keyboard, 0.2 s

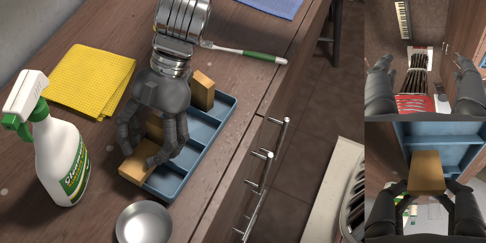R -75 623 359, -29 83 -48, 86 0 -52, 41, tips 18 -27 148, 18 30 148, -18 22 147, -18 -21 147. L 378 384 156, 0 100 0, -89 0 46, 126, tips 18 74 147, 18 -74 147, -18 -74 147, -18 74 147. Camera 675, -2 83 56, 100 2 0

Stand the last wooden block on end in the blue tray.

R> x17 thumb 0 21 -12 index 0 -30 -17 middle 0 -27 -16 ring 0 27 -16
